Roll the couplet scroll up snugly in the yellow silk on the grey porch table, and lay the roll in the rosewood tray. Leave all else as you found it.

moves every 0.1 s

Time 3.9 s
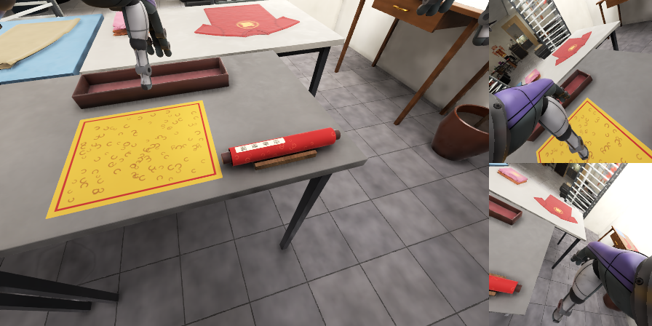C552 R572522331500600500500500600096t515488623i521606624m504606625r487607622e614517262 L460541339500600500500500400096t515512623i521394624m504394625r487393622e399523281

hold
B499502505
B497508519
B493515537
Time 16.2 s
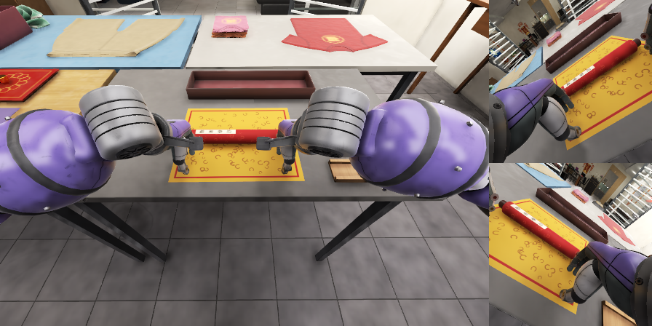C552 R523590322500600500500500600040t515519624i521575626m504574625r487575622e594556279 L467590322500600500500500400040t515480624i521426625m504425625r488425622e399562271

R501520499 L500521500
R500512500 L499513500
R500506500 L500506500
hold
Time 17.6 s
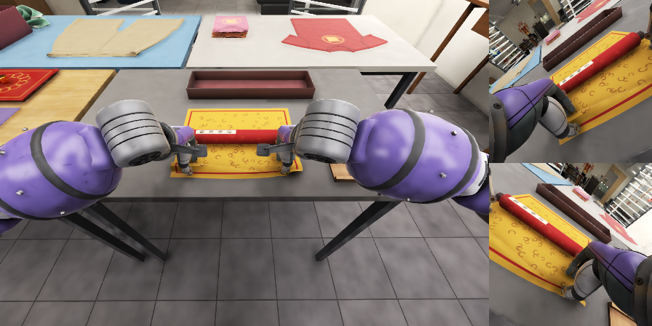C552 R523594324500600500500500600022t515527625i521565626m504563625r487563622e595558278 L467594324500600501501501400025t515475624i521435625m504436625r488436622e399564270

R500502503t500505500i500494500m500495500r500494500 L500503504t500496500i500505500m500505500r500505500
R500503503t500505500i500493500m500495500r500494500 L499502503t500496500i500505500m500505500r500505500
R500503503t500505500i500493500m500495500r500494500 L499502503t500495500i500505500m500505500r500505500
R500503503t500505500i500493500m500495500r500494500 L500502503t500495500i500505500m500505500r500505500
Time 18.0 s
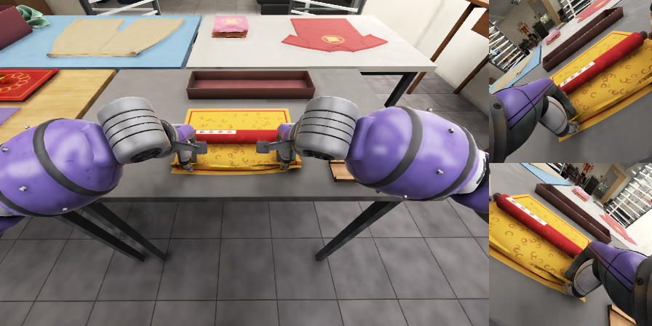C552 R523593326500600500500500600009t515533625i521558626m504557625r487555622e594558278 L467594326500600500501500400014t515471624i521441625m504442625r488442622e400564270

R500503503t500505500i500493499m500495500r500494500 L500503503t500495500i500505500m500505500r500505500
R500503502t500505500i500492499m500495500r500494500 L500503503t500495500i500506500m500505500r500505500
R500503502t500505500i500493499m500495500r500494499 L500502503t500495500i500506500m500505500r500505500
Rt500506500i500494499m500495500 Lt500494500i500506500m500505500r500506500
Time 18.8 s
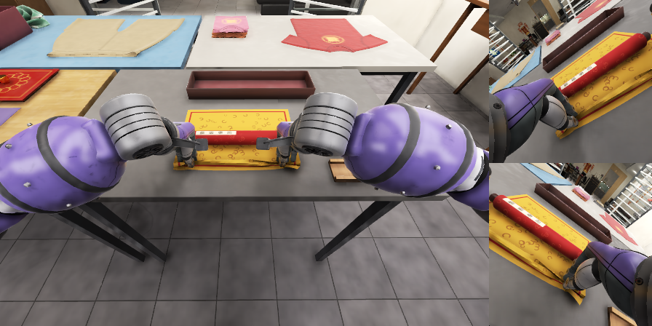C552 R523593327500600500500500600000t515538626i522550626m503549626r487547621e594558279 L467594327500600501500500400000t515463626i521450626m504452626r488453622e400564271

Rt501519493i499490496m501495497 Lt500490497i500506498m500503498
Rt502523491i498487495m501493497 Lt501484494i499510496m500505497
Lt502478491i498514494m501507496
Lm501506497
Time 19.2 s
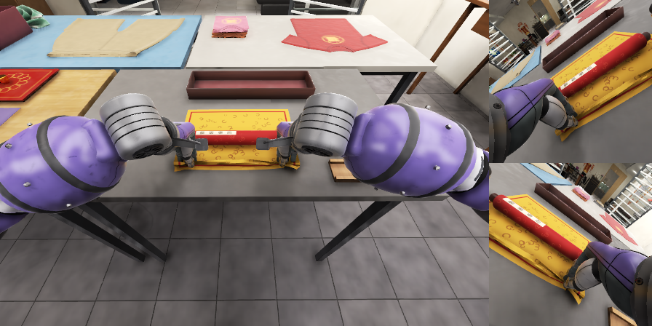C552 R523593327500600500500500600000t515539625i520549625m504548626r487547621e594558278 L467594327500600500500500400000t514463626i519450625m504453625r488453622e400564271

hold
hold
hold
hold
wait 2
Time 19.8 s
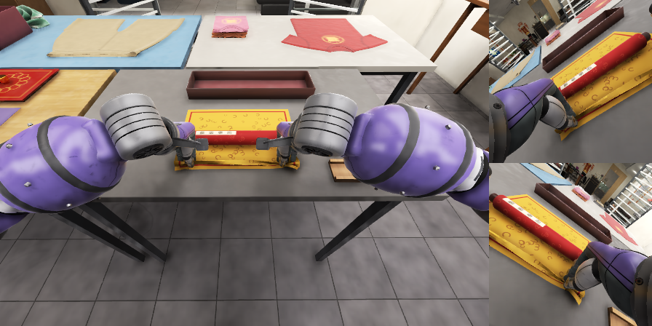C552 R523593327500600500500500600000t515539625i520549625m504548626r487547621e594558278 L467594327500600500500500400000t514463626i517450625m504453626r488453622e400564271

R501495502 L499495501
R501487504 L499487503
R500479509 L500479507
R500477512500499500500 L500476512
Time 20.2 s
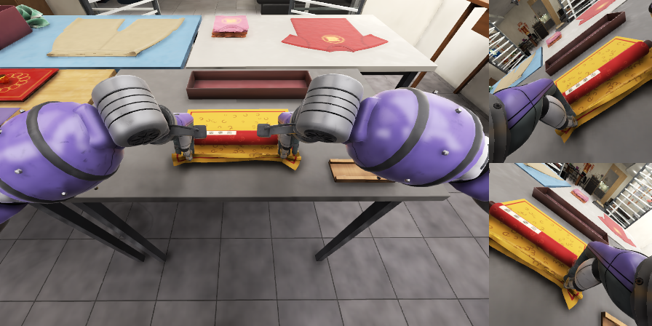C552 R523587330500600500500500600000t514539625i520549625m504548626r487547621e594555280 L467587329500600500501500400000t514463626i517450625m504453626r488453622e401562273

R500478519 L500478519
R500482525 L500482525
R500489529 L499489528
R500496528 L500496528
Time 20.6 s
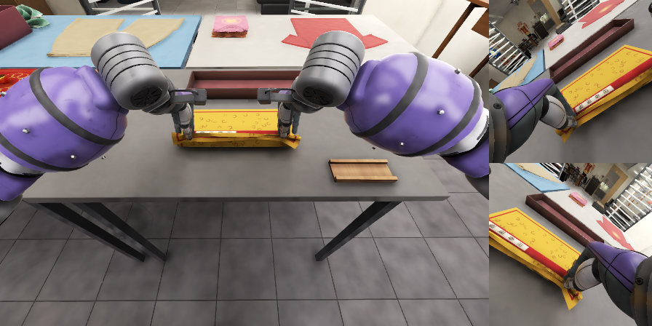C552 R523581340500600499499501600000t514539625i520549625m504548626r487547621e591551284 L467581340500600500501500400000t514463626i517450625m504453626r488453622e405559279

R500502526 L500502526
R500505523 L500505523
R500507519 L499506519
R499506514 L499506514e503498504
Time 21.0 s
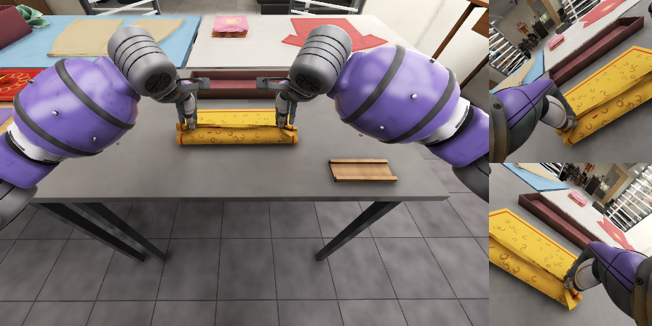C552 R523583350500600499499501600000t514539625i520549625m504548626r487547621e587550287 L467583349500600500500500400000t514463626i517450625m504453626r488453622e409559282

R500504508 L500504508
hold
L500500500
hold
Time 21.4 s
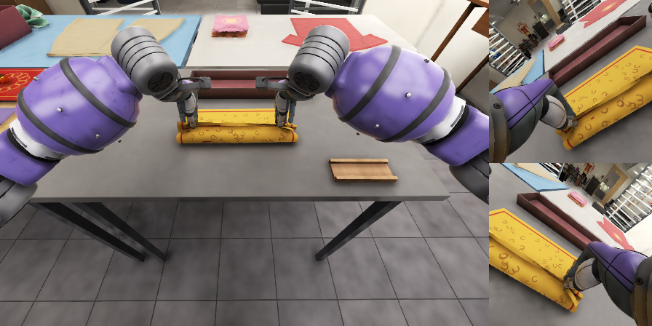C552 R523583351500600500499500600000t515539625i520549625m504548626r487547621e586550287 L467583350500600500500500400000t514463626i517450625m504453626r488453622e409558283

hold
hold
hold
R500501500
hold
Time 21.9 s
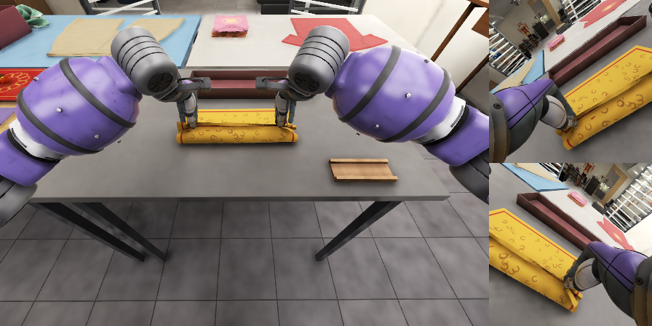C552 R523583351500600500499500600000t515539625i520549625m504548626r487547621e586550287 L467583350500600500501500400000t514463626i517450625m504453626r488453622e409558283

hold
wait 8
R500500502t502521492i499489496m501494497r500501500 L500500502t503478492m500505497r500499500
R500500505t502512495i500497498m500501498r500506501 L500500505t502487495i503506498m500498499r499493500
R500500507t501496498i501511501m500511499r500511501 L500500507t502502498i504492500m500487500r499482502
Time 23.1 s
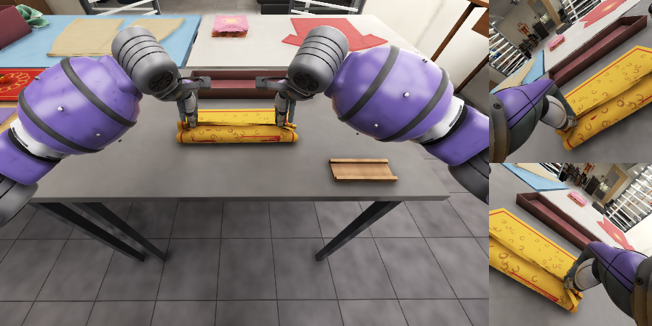C552 R523583351500600500499500600000t514539625i520549625m504548626r487547621e586550287 L467583351500600500500500400000t514463626i517450625m504453625r488453622e409558283

R500499508t501487499i501519501m500521501r499519501 L500500508t501511499i503482501m501483500r500483500
R500497508t501484500i501519499m500517500r500515500 L500497508t500514500i501481500m500487500
R499493506t500488501i500512499r501511499 L500493506t500511500i500487500m500489500r501492499
R500487504502500500500 L500487504502500500500t500504500i500496499
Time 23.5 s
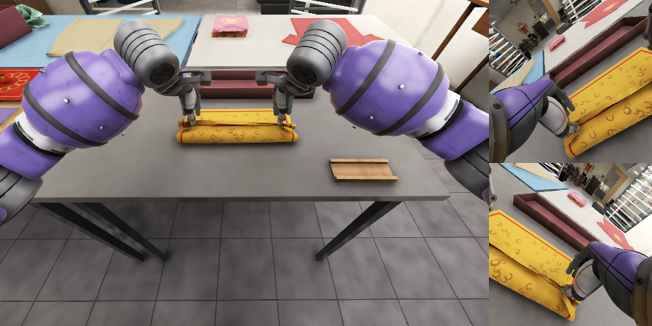C552 R523582355500600500499500600027t515526624i521568625m504568625r487567622e584549288 L467582354500600500500500400025t515474625i521432626m504436625r487434622e411557284

R500482500504500500500i500501500r500502500 L500483500504500500500
R499481492506497502500i500499500 L501481492506503498500
R497483484508493504500 L503482484508507496500
R496492478508490506500 L505492478508510494500
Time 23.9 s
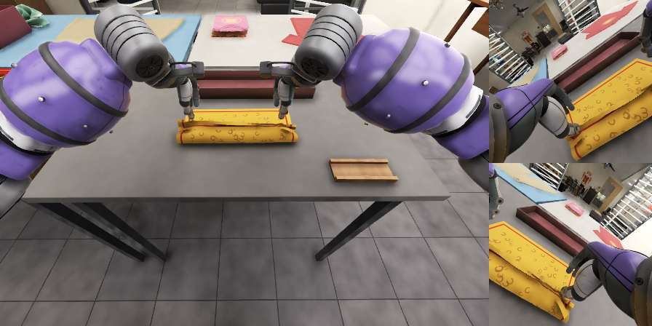C552 R522574352497600509494491599029t515525625i521568625m504569625r487569622e589548286 L468574352503600509496509401028t515475624i521431625m504432625r488431622e407556282

R495503475506488508500 L505503475507512492500
R495508473505487508500 L506507473506513492500
R495507473506487508500 L506507474506513492500e476504471
R495507474506487508500 L505507474506512492500
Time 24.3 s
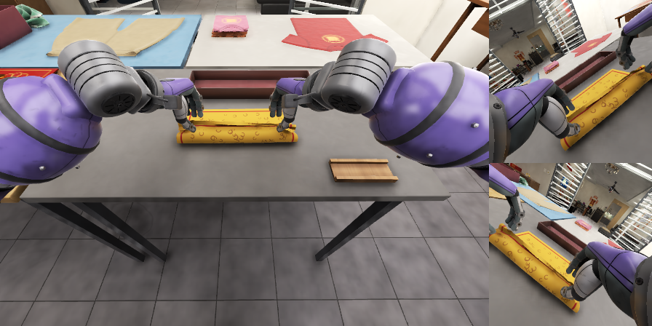C552 R519576341483597516477480595029t515525625i521568625m504569625r487569622e599552276 L471576341517597517479521404028t515475624i521431625m504432625r488431622e397560270

R496506477505489507500 L505507477505511493500
R497506482503491506500 L504506482503509495500
R498504488502494504500 L503504488502506496500
R499502494501497502500 L501502494501503498500
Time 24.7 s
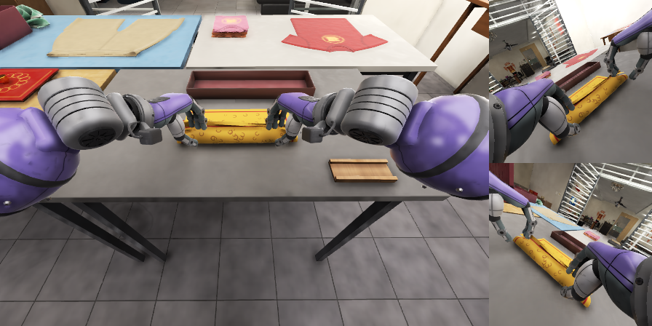C552 R517578334473594519467473591029t515525625i521568625m504569625r487569622e605554268 L472578333526594520469528409028t515475624i521431625m504432625r488431622e391560262

hold
R500500500
hold
hold
Lt515494500i501488501m500495502r500499500
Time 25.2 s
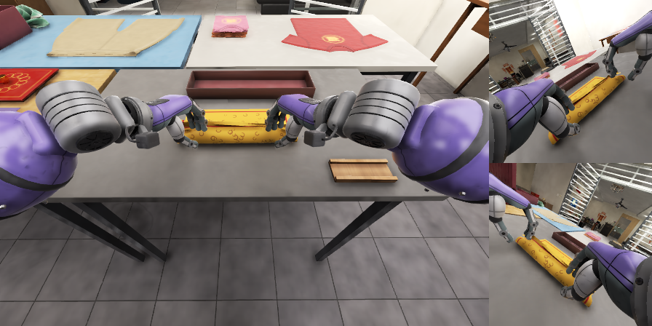C552 R517578333472594519466472590029t515525625i521568625m504569625r487569622e606554268 L473578332528594520468529410028t515475624i521431625m504432625r488431622e390560261

Lt539476492i503461497m500476504r499488502
Lt550457477i504439483m500443496r498466501
Lt536443462i504445476m500431482r496441488
Lt503441455i503466477m501447478r496444479
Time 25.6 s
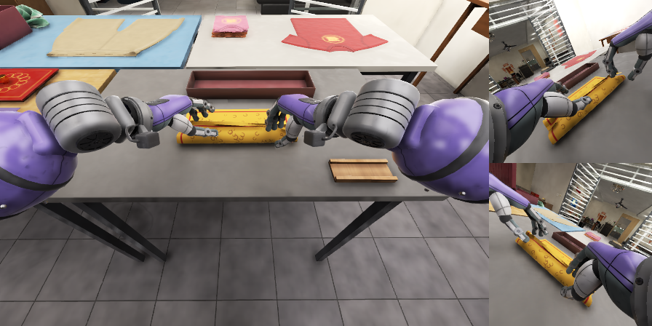C552 R517578333472594519466472590029t515525625i521568625m504569625r487569622e606554268 L473578332528594520468528410045t568436604i525373612m504378624r485396623e390560261

Lt489461469i502484485
Lt488482486i501492492m500490491r499486488
Lt493495497m500493493r500492492
Rt500501500i500501500 Lt496498500r500494493
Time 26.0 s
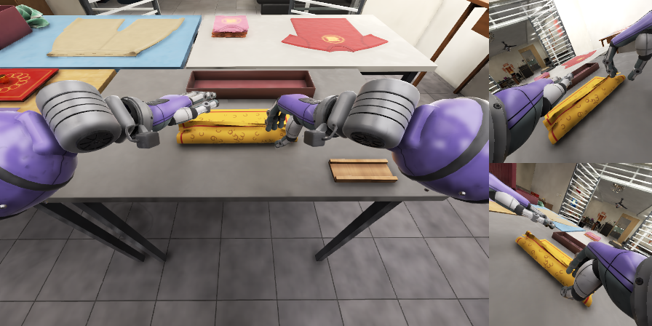C552 R517578333472594519466472590029t515525625i521568625m504569625r487569622e606554268 L473578332528594520468529410029t558397574i527356597m504350605r483359602e390560261

Rt515507500i501511501m500505502r500501500 Lt497499501
Rt539525492i502536498m500522504r500512502
Rt550544477i504559485m500555498r498533501
Rt536557461i504557475m500569483r496559488 Lt501500500
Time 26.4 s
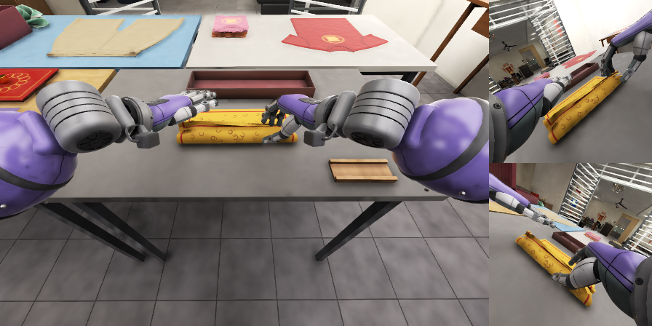C552 R517578333472594519466472590038t554546618i523604623m504594630r487583624e606554268 L473578332528594520468528410030t556396575i527356597m504347602r483355597e390560261

Rt502558456i503537476m501559473r496556480 Lt501500499
Rt490537470i502518484r498536481 Lt501500499
Rt490516487i501508492r499514489
Rt492505498m500503496r499509492 Lt499500500
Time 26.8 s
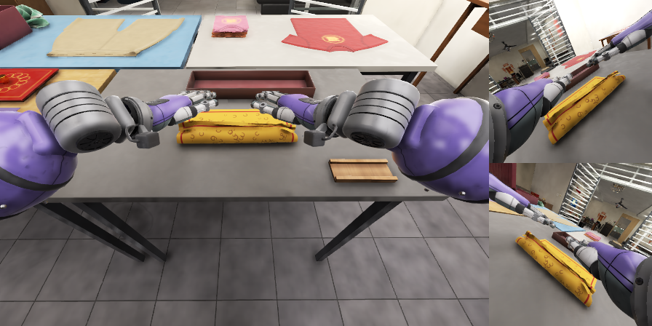C552 R517578333472594519466472590031t560601575i526642598m504652603r483638604e606554268 L473578332528594520468528410030t557396574i527356597m504347602r483355597e390560261

R500503498r499506493 L500503498
R500516490r500504495 L500515490
R500529482r500500499 L500529482
R500537483t500501499r500499500 L501537484
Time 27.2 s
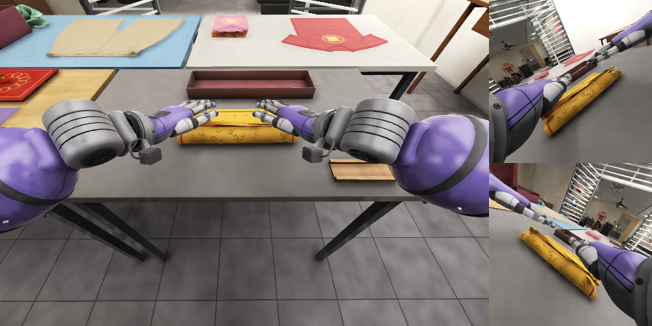C552 R517585329472594519466472590030t556603575i527643597m504653602r483642601e607557265 L473585328528594520468528410030t556396574i527356597m504347602r483355597e389562257

R500537490r500499500 L501537491
R500534497r500504495 L500534497
R500528501t501500500 L500528502
R500519509500500500500t501500500r499504495 L500518510501500500500
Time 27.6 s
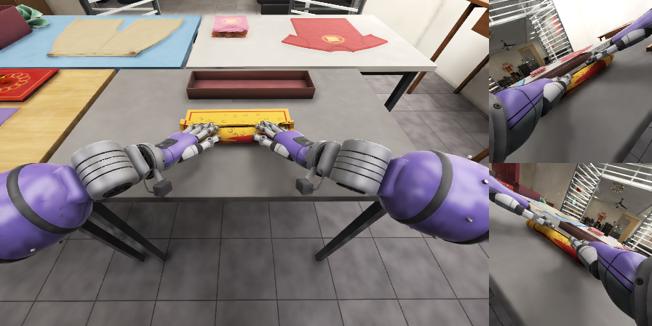C552 R517598327472594520466470589029t556604574i527643597m504653602r483646597e606563260 L473599327528594520468529410030t556396574i527356597m504346602r483354596e390568252

R500513519500500500500r499500499 L500510519501500500500
R500512529t498500500 L499508529501500500500i500502502r500502503e509502515
R500512535499500500500t499500500r498497503 L500508536501500500500i500503503m500502502
R500511538500500500500r498497503 L500507539501500501500i499504504r499502503
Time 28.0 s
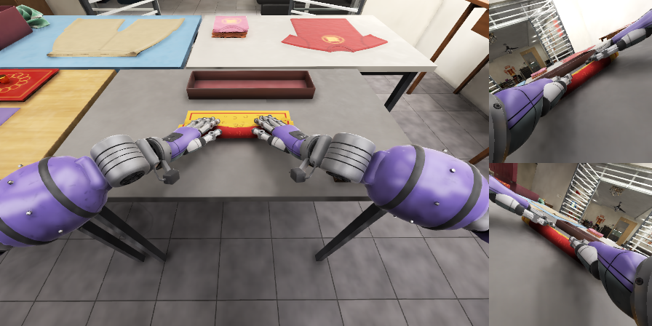C552 R517601339472593523466467588030t555604574i527644596m504653602r483648594e603565264 L473602338528593523468532411030t556396574i527356595m504347602r483355597e394570257

R500509538501500500500r498498502 L499505538502500500500
R500508539501501500500r498497502 L499504539503500500500m500499499
R499505538501501500500r499499500 L499503538503500500500i500499500
R499504539501500500500r499502496 L499503538502500500500t499500501i500499499
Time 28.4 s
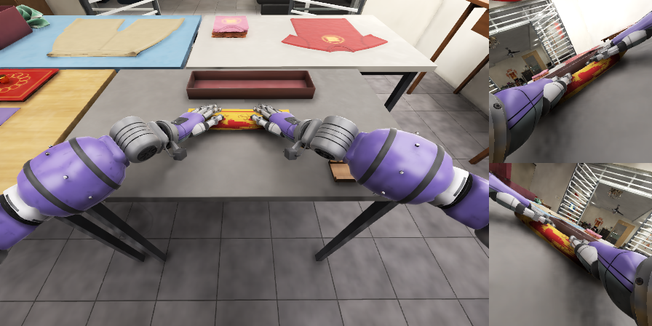C552 R517603355472592527466464587029t556605572i527644597m504653602r481642601e596565272 L473603355529592527468536412029t556396573i526358598m504346602r482356599e400570265

R500504539501500500500r500504494 L500503538502499501500r500499499
R500504532501501499500t499499504r501504495 L500503532502499501500
R500502523501501499500 L499501523t498501503
R500494513t498499504 L499493512
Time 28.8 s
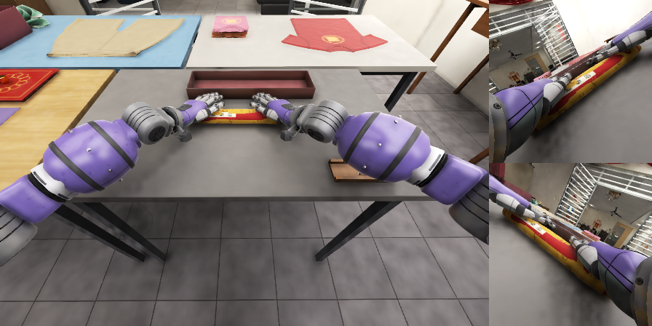C552 R517603368471591529467462586029t556604573i527644597m504653602r482644600e590563279 L473603368528591529468538413029t556396573i526357597m504346601r482355598e406569273

R501485503500500499500r500503496 L499484502e496490505
R500482489 L500482488t500500501
R500486475499500500500t501500499 L500486475499500500500t501500499
R501493468r500502497 L500493468
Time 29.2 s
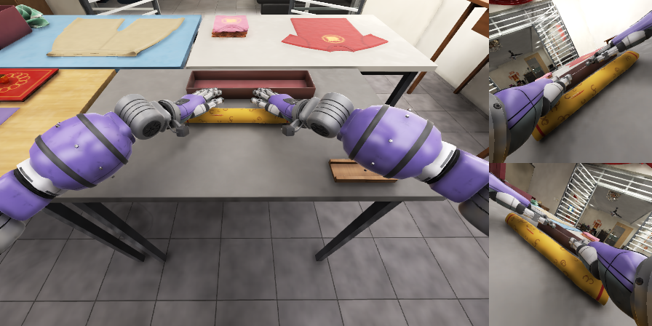C552 R517598364472592528466463587030t555604576i527644597m504653602r483644599e593561277 L472597363528592529468537413030t555397575i526357597m504346601r482355598e403567271

R501495468498500500500 L501495468499500500500
R500498467r500503496 L501498467498500500500
R500500469498500500500 L501500469
R500511479 L500511479
